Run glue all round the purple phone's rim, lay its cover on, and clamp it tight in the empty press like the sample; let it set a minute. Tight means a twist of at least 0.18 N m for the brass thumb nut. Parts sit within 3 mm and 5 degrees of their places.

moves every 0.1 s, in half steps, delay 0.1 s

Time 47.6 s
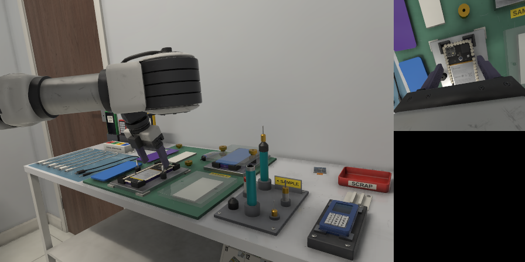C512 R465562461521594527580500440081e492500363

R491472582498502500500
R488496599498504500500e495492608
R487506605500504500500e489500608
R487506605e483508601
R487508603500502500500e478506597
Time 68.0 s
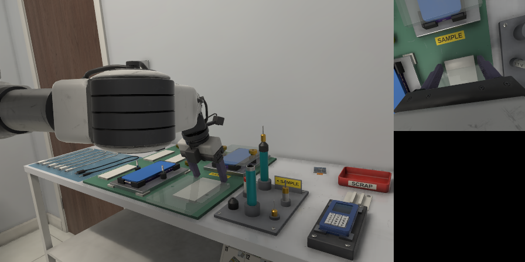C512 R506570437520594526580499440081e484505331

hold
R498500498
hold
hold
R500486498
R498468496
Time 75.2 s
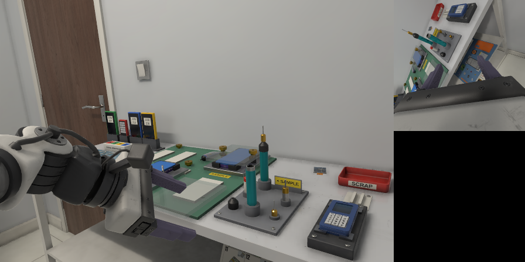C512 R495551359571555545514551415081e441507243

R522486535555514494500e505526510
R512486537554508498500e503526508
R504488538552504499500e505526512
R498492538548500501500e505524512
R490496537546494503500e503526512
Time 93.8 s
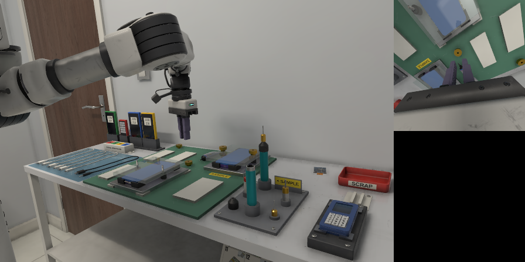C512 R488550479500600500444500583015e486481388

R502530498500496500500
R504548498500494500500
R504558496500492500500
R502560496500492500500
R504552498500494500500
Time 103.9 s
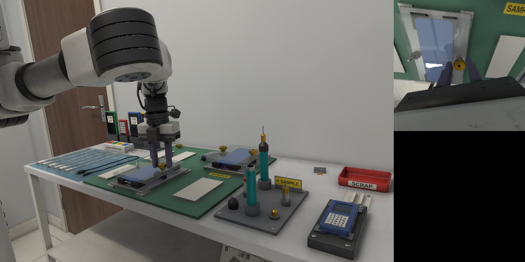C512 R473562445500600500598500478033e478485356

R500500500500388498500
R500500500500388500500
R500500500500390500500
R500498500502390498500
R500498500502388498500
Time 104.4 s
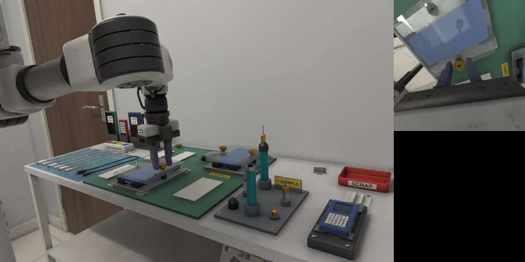C512 R472562445500600500569500572033e479488356

R500500500500388498500e502516498
R500500500500388500500
R500500500500388500500
R500500500500390498500
R500500500500390498500
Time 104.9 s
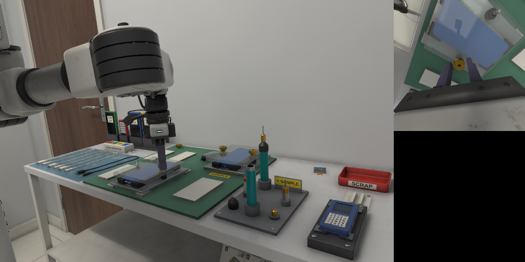C512 R473562445500600500473500596033e479491355

R500500500500388498500
R500500500500388498500
R500500500500388500500
R500498500500396500500
R500500500500434498500
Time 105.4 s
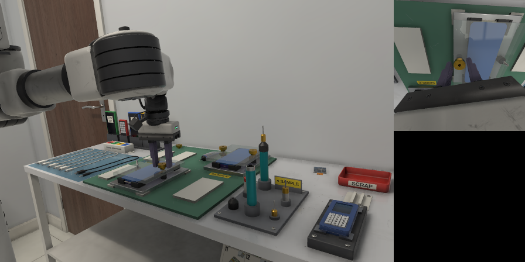C512 R473561445500600500404500528033e479492355

hold
R500500500500496500500
R500500500500500500467
hold
hold
hold
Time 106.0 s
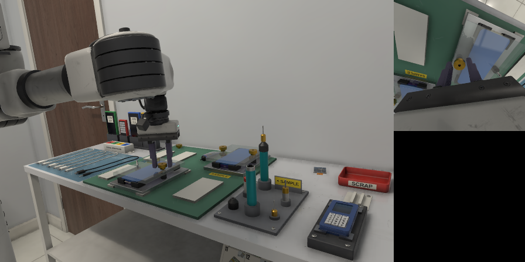C512 R472561445500600500400500508033e479493355

hold
hold
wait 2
R500500500500546502500e500504500
R500500500500592502500
R500500500500610502500
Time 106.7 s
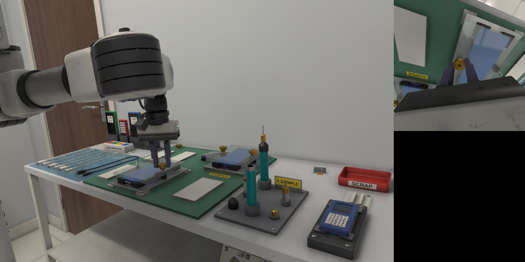C512 R472561445500600500402500521025e479493355

R500500500500610502500
R500500500500612502500
R500500500500612502500
R500500500500612502500e500498500
R500500500500612502500
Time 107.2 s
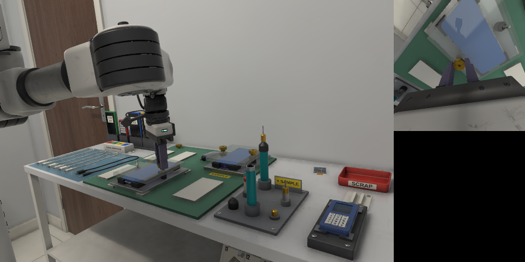C512 R472562445500600500467500594025e479490356

R500500500500612502500
R500500500500610502500
R500500500500610502500
R500500500500612502500
R500500500500612502500
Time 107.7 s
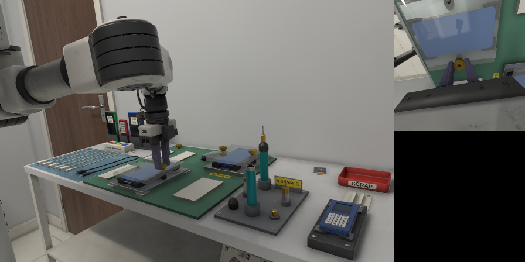C512 R472562445500600500563500578025e479488356

R500500500500612502500
R500500500500612502500e500496504
R500500500500612502500
R500500500500612502500
R500500500500612502500
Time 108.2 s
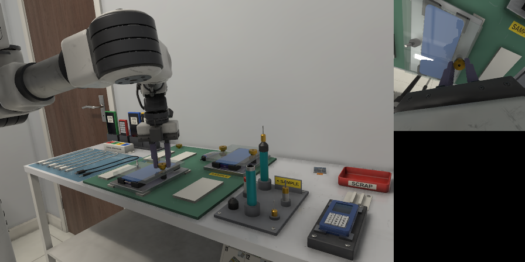C512 R472562445500600500599500485025e478486356

R500500500500610502500
R500500500500610504500
R500500500500612504500
R500500500500612502500
R500500500500612502500
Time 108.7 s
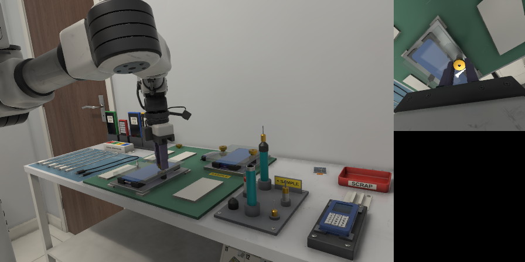C512 R472562445500600500539500408025e478481357

R500500500500612502500
R500500500500612502500e498490506
R500500500500612502500
R500500500500612502500
R500500500498604502500
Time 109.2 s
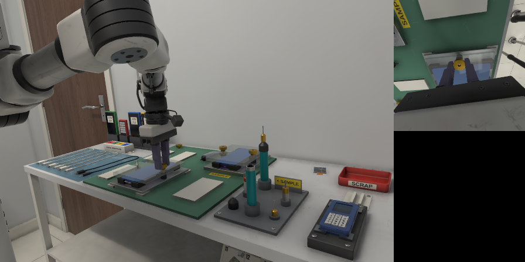C512 R472562445500600501441500419025e477477358

R500500500498566502500
hold
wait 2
R500500500500500500510
R500500500500500500508
hold
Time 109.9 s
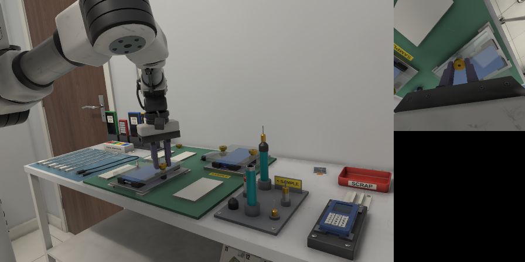C512 R472562445500600500409500457025e477474359

hold
hold
hold
R500500500500476500500
R500500500500432500500
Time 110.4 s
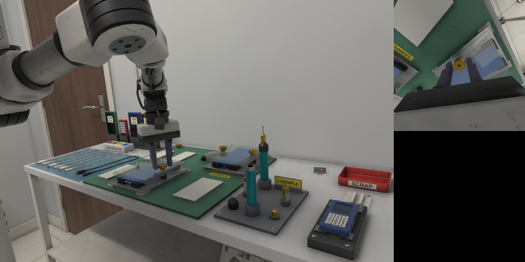C512 R472562445500600500410500457033e477474359

R500500500500400500500
R500500500500390498500
R500500500500388498500e505524492
R500500500500388498500
R500500500502390500500
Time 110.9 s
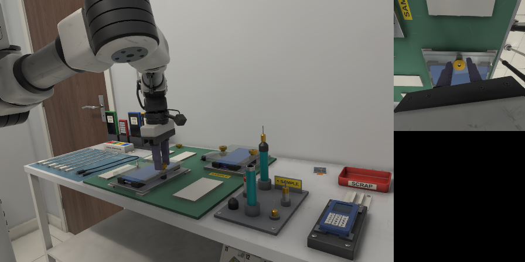C512 R472562445500600500471500404033e477479358

R500500500500390500500
R500500500500388498500
R500500500500388498500
R500500500500388500500
R500500500502388500500
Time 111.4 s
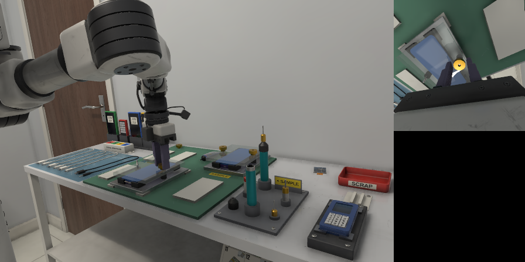C512 R472562445500600500567500426033e478483357

R500500500502388498500
R500500500500390498500e502516494
R500500500500390498500
R500500500500388500500
R500500500500388500500
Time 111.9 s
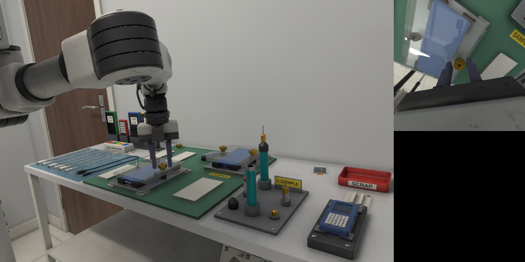C512 R472562445500600500598500519033e478486356

R500500500500388498500
R500500500500388498500
R500500500500388498500
R500500502500390500500e502514496
R500500500500390500500
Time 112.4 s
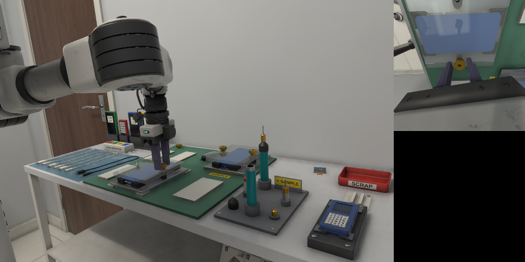C512 R472562445500600500543500590033e479489356

R500500500500388500500
R500500500500388498500
R500500500500388498500
R500500500500388500500
R500500500500390500500
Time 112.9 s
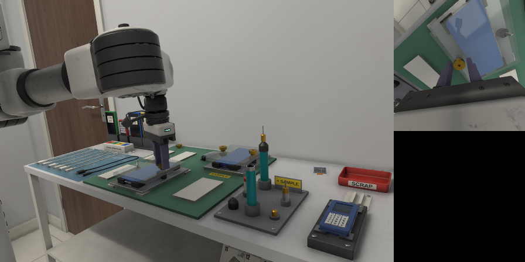C512 R472562445500600500445500584033e479491355

R500500500500390498500
R500500500500412498500e500510496
R500500500500456500500
hold
hold
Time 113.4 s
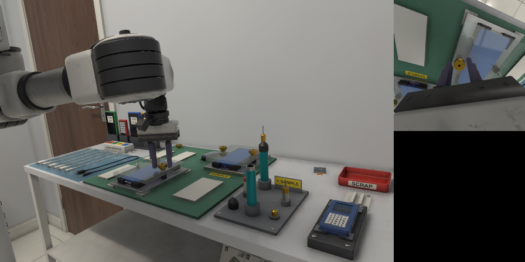C512 R472562445500600500400500508033e479493355

R500500500500500500467
hold
hold
hold
hold
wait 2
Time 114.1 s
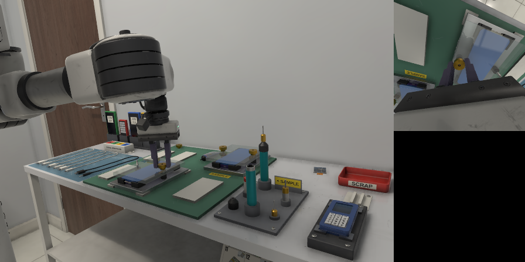C512 R472562445500600500400500508025e479493355

hold
R500500500500546500500
R500500500500592500500
R500500500500610502500
R500500500500610502500
R500500500500612502500e500498498
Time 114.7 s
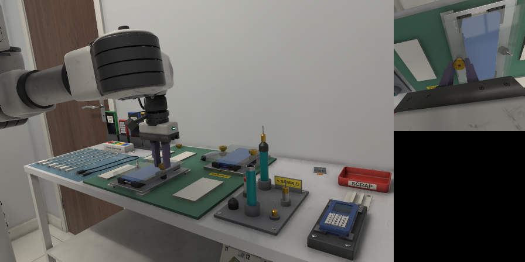C512 R472562445500600500424500565025e479492355

R500500500500612502500
R500500500500612502500
R500500500500612502500
R500500500500612502500
R500500500500612502500
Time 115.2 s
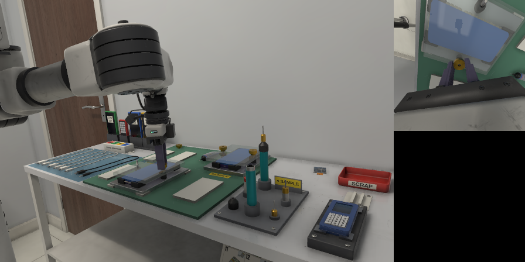C512 R472562445500600500517500598025e479490356

R500500500500612502500
R500500500500610502500
R500500500500610502500e500498502
R500500500500612502500
R500500500500612502500
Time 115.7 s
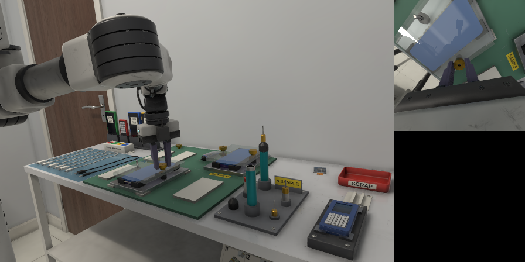C512 R472562445500600500593500536025e479487356

R500500500498612502500
R500500500498612502500
R500500500500612502500
R500500500500612502500
R500500500500612502500
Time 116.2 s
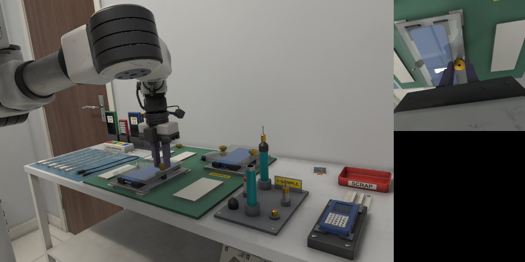C512 R472562445500600500585500447025e478484357

R500500500500612502500
R500500500500610502500
R500500500500610502500
R500500500500612502500e498492500
R500500500500612502500
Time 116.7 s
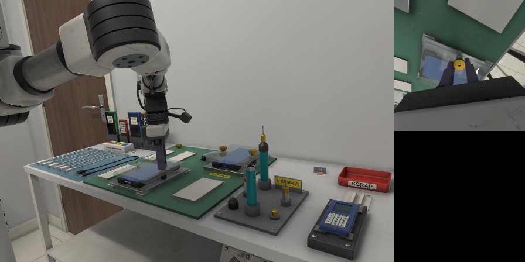C512 R472562445500600500489500401025e478480358

R500500500500612502500
R500500500500612502500
R500500500500604502500
R500500500500566502500
hold
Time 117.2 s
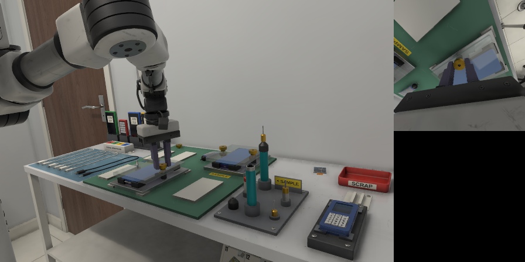C512 R472562445500600501412500453025e477476359

hold
R500500500498500500500
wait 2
R500500500500500500510
R500500500500500500508
hold
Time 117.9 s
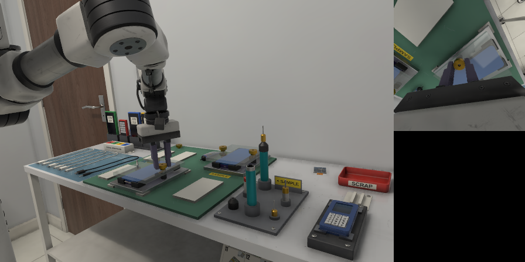C512 R472562445500600500410500457025e477475359

hold
R500500500500492500500
R500500500500454500500
R500500500500414500500
R500500500500394500500e505524492
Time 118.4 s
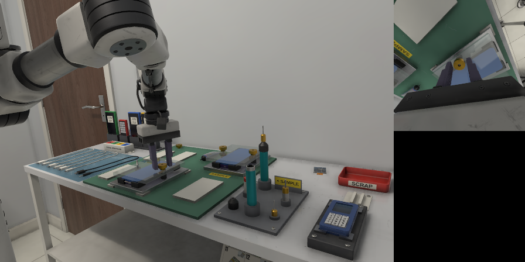C512 R472562445500600500416500445033e477475359

R500500500500390498500
R500500500502388498500
R500500500500388500500
R500500500500388500500
R500500500500388498500
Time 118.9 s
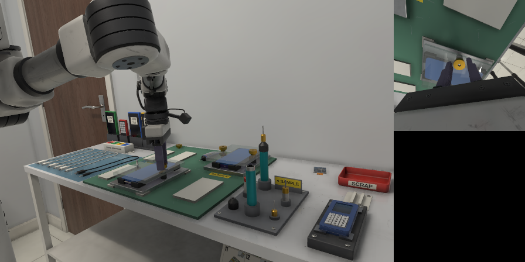C512 R472562445500600500501500400033e478480358

R500500500502388498500
R500500500502390498500e500518494
R500500500500390498500
R500500500500388498500
R500500500500388500500
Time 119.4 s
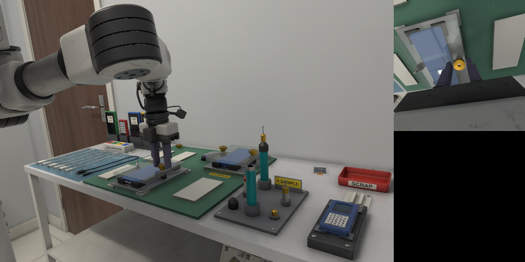C512 R472562445500600500586500449033e478484356

R500500500500388500500
R500500500500388498500
R500500500500388498500e502518496
R500500500500390500500
R500500500500390500500
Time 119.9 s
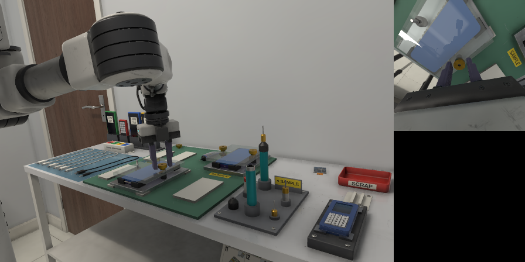C512 R472562445500600500592500539033e479488356

R500500500500388498500
R500500500500388498500
R500500500500388500500
R500500500500388500500
R500500500500390500500
